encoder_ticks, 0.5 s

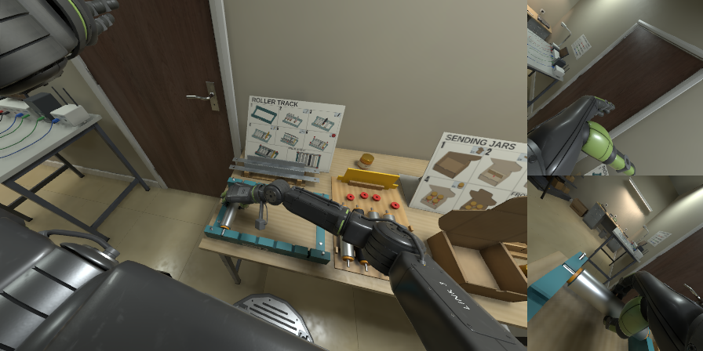R joints 58 -3 -88 70 82 -30 -41, 394 258 49, 12 33 -94, -14 94 31, 33, tips 15 22 124, 24 70 126, 6 71 125, -10 43 56, -22 41 51. L joints -7 105 59 143 48 -97 165, 382 343 621, 99 -15 3, -14 -99 -2, 96, tips 15 12 123, 21 -106 124, 4 -106 125, -13 -107 122, -28 -104 102. Torso joints 459. Base. Head 20 48. Camera 96 30 625, 62 22 -75, 34 -94 0
2703,2010,1049,2846,2986,1708,1587,33,15,22,124,24,70,126,6,71,125,-10,43,56,-22,41,51,1968,3238,2718,3679,2589,943,3925,96,15,12,123,21,-106,124,4,-106,125,-13,-107,122,-28,-104,102,459,0,0,2048,2275,2600

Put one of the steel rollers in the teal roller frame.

2702,2010,1050,2844,2988,1707,1582,50,15,14,124,24,80,126,6,79,126,-10,43,59,-21,39,53,1968,3238,2718,3679,2588,943,3926,96,15,12,123,21,-106,124,4,-106,125,-13,-107,122,-28,-104,102,459,0,0,2048,2275,2600
